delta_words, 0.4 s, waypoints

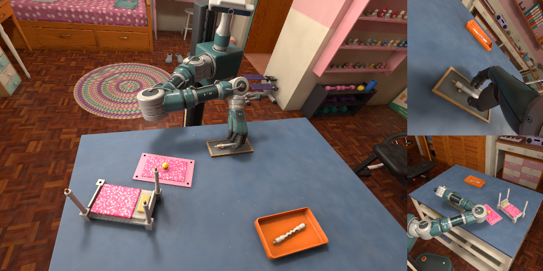R 202 571 519, -9 99 -7, 25 -5 -97, 26, tips 15 26 124, 24 67 126, 7 68 126, -10 40 66, -21 39 60. Base. Camera 611, 9 72 68, 99 -13 0

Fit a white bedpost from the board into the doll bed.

R down 18 tipaway 0 open 1t500499501r500500500l500500500 B500500500
